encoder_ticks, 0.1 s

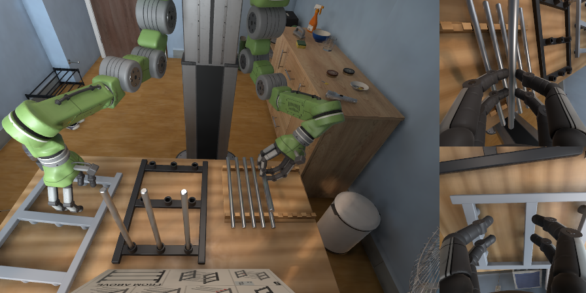R joints 15 39 51 15 48 -132 38, 640 -351 97, 0 0 -100, 100 -9 0, 61, tips 18 -39 147, 18 39 147, -18 39 147, -18 -39 147. L joints 18 -13 82 43 91 -137 129, 536 185 91, 19 -58 -80, -21 -81 54, 6, tips 18 9 146, 18 -13 146, -18 -13 146, -18 10 146. Torso joints 656. Base. Camera 1008 -4 666, -71 6 -70, 2 100 6
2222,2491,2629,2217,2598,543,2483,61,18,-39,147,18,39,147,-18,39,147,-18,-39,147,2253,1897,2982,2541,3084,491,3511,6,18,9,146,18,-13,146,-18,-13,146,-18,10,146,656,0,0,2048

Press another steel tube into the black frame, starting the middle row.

2222,2492,2626,2217,2597,545,2482,62,18,-39,147,18,39,147,-18,39,147,-18,-39,147,2203,1850,2955,2650,3060,618,3409,0,18,-15,131,18,25,123,-18,24,124,-18,-25,123,656,0,0,2048
